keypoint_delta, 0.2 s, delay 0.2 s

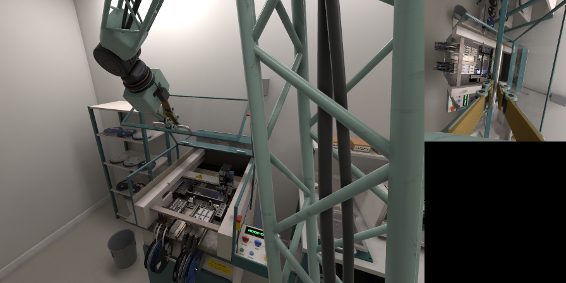R -155 217 721, 24 74 62, 28 -67 69, 11. Base. Head -35 22. Camera 905, 0 38 93, 100 0 0

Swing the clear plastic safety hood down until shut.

R481591458505497502499513488 B500500500
